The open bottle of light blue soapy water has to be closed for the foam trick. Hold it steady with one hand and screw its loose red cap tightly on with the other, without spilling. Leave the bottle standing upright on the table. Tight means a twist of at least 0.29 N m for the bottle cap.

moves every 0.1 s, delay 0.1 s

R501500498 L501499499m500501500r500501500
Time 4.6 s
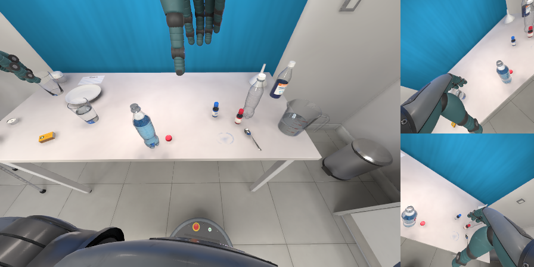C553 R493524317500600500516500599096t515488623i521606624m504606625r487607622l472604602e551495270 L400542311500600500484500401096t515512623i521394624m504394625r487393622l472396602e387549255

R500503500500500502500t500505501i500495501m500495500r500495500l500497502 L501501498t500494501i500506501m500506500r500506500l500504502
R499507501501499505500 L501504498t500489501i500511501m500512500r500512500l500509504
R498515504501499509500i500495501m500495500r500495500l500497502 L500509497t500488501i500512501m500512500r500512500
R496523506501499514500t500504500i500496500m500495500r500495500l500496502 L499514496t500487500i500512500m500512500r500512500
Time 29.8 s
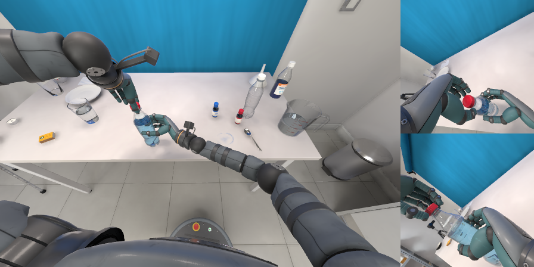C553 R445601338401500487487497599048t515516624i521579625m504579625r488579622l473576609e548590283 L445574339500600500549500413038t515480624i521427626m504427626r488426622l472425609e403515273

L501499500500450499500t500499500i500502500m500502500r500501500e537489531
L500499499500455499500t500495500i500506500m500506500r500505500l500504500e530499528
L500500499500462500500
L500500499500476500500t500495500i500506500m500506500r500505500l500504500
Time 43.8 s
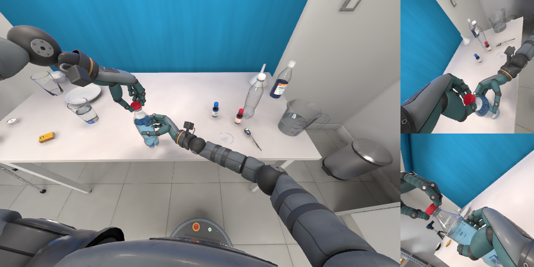C553 R445601339401500488488497599048t515515624i521578625m504578625r488577622l472576609e548590282 L445573339500600500429501429021t522470624i521432626m503435625r487439622l472438609e394524265

Lt487467485i499524491
hold
L501499497500502501500
L501499498500501501500t492474490i499518494m501507497
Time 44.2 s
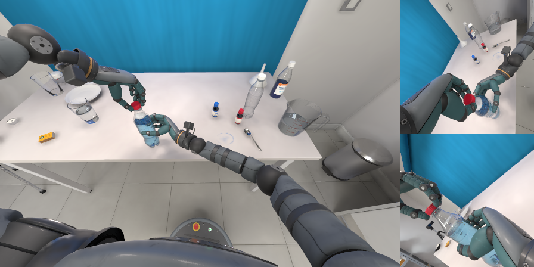C553 R445601339401500488488497599048t515515624i521578625m504578625r488577622l472576609e548591282 L445573339500600500428500431021t521470624i521432626m503435625r487439622l472438609e395524265

L501499498500494500500t495491498i500506499m501503499
L501499498500488500500t500501500i500499500m500499500r500499500l500499500
L501500498500487500500t499501500r500498500l500498500
Rt499521496i499490499m501496499r500497499 L501500498500489500500t499501500i500498500m500498500r500497500l500497500
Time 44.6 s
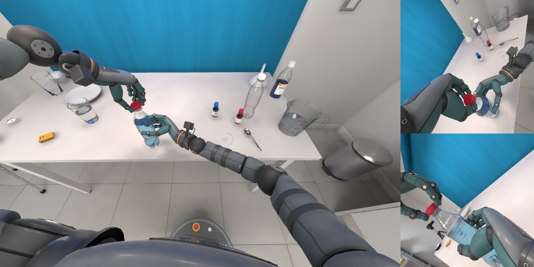C553 R445601339401500488488497599048t515515624i521578625m504578625r488577622l472576609e548590282 L445573339500600500437500422024t523472624i521431626m503434625r487439622l472437609e395522264

Rt500507500i500496500m500498500r500499500 L501499499500492500500t499501500i500498500m500497500r500497500l500497500
Rt500499500i500500499m500500499r500500499l500501500 L501498499500494500500t498506500i500495500m500494500r500493500l500493500
Rt500498500i500501500m500501500r500501500l500502500 L501493499500496500500t495513500i500491500m501488500r500489500l500487500
Rt499499500i500501500m500502500r500502500l500503500 L501488498500497500500t493518499i500488499m501486500r500484500l500485500
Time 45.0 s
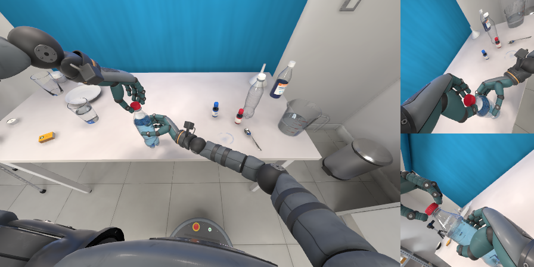C553 R445601338401500487487497599053t516512625i522580625m504579625r488578621l472577609e548590282 L445572339500600500448500415037t520478624i521426626m503427625r487431622l472429610e396519262

Rt499500499i500502500m500503500r500503500l500503500 L501479498500494500500t495512500i500492499m501491500l501488500
Rt499496499i500505500m500505500r500506500l500507500 L501470499500491500500t497505500m500496500r500491500l501493500
R505499499t499491499i500511500m500510500r500510500l500513499 L501466498500491500500l501496500
R509499500t500485499i500515500m500514500r500514500l500516498 L501467498500491501500e511480495
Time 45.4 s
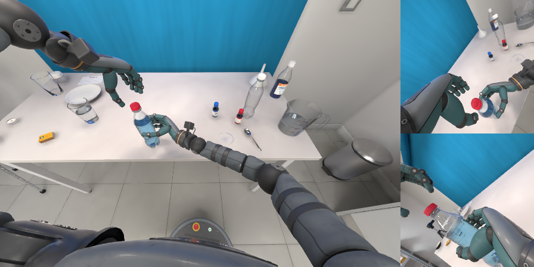C553 R446601338401500487487498599059t515509624i522584625m504583625r488583622l472583609e548590282 L445562339500600500456500410057t515490624i521418625m504418625r487418622l473417610e398514261

R516499500t500484500i500517500m500517500r500516500l500515496 L501475498500493501500t500499500e510483497
R524499501t501486499m500516500r500516500l500513494 L501485499500496500500e506491499
R532499503t500491499i499506500m500511500r500509500 L501493499
R535499504i499504499r500507500
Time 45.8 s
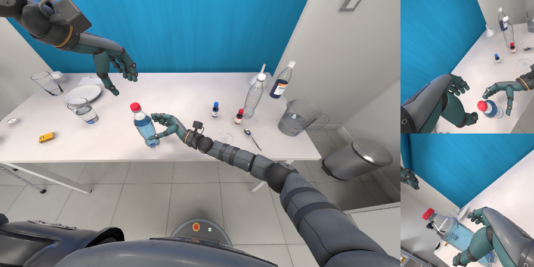C553 R454602340401500487487497599096t515491623i522603625m504603625r488603622l472601604e554589283 L445553339500600500464500407056t515489624i521418625m504418625r487417622l473415610e401508259

R533499503t500498500
R527499501
R518499501l500500501
R511499500
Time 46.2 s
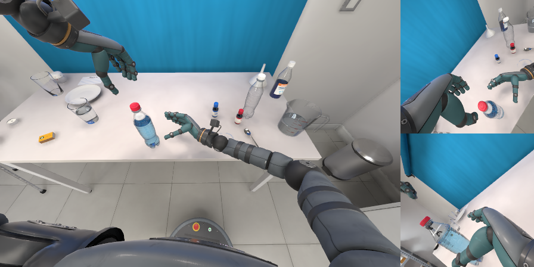C553 R467602341401500487487498599096t515487623i521606624m504606625r488607622l472604602e564585283 L445553339500600500464500407056t515489624i521418625m504418625r487417622l473415610e401508258

Rl499500500
R502500499
Rl499502499
hold
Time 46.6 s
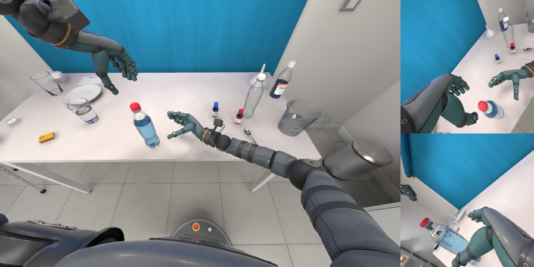C553 R469602342401500487487497599096t515487623i521606624m504606625r488607622l472602603e566583283 L445553338500600500464500407056t515489624i521418625m504418625r487417622l473415610e401508258

hold
hold
R500499498
hold
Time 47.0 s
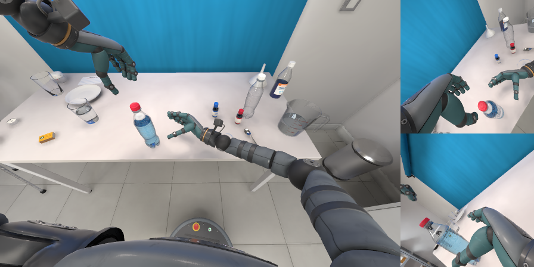C553 R469601342401500487487497599096t515488623i521606624m504606625r488607622l472604602e566583283 L445553338500600500464500407056t515489624i521418625m504418625r487417622l473415610e401508258

hold
hold
hold
hold
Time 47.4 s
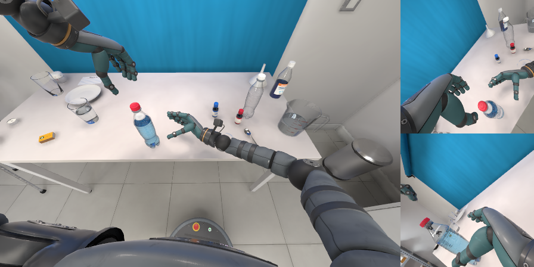C553 R469601341401500487487497599096t515488623i521606624m504606625r488607622l472604602e566584283 L445553339500600500464500407056t515489624i521418625m504418625r487417622l473415610e401508258

hold
hold
hold
hold
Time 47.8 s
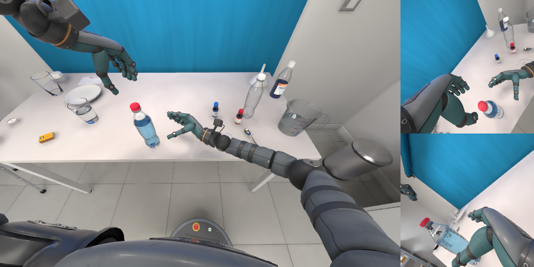C553 R469601341401500487487497599096t515488623i521606624m504606625r488607622l472604602e566584283 L445553339500600500464500407056t515489624i521418625m504418625r487417622l473415610e401508258

hold
hold
hold
hold
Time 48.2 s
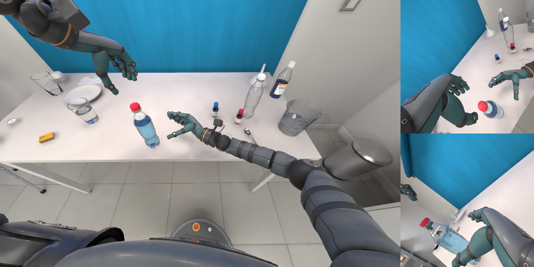C553 R469601341401500487487497599096t515488623i521606624m504606625r488607622l472604602e566584283 L445553339500600500464500407056t515489624i521418625m504418625r487417622l473415610e401508258

hold
hold
hold
hold
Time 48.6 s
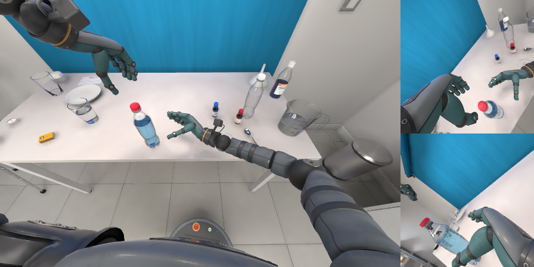C553 R469601341401500487487497599096t515488623i521606624m504606625r488607622l472604602e566584283 L445553339500600500464500407056t515489624i521418625m504418625r487417622l473415610e401508258

done
